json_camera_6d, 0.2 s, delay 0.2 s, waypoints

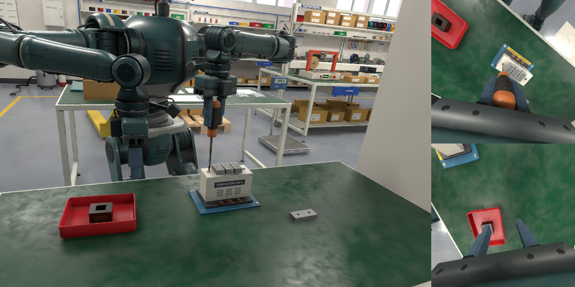R -179 52 640, -7 93 35, 35 35 -87, 52. L -7 -61 782, -8 93 35, 74 -18 65, 29. Base. Camera 470, 8 -93 -35
{"right": {"position": [-0.179, 0.052, 0.640], "rotation": [0.935, -0.057, 0.350, 0.347, 0.352, -0.870], "gripper": 0.052}, "left": {"position": [-0.007, -0.061, 0.782], "rotation": [-0.668, -0.311, 0.676, 0.740, -0.177, 0.649], "gripper": 0.029}, "base": [0.000, 0.000, 0.000]}

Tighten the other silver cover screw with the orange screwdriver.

{"right": {"position": [-0.179, 0.052, 0.640], "rotation": [0.935, -0.055, 0.350, 0.346, 0.353, -0.869], "gripper": 0.052}, "left": {"position": [-0.007, -0.062, 0.781], "rotation": [-0.990, -0.034, -0.137, -0.117, -0.354, 0.928], "gripper": 0.001}, "base": [0.001, 0.000, 0.000]}
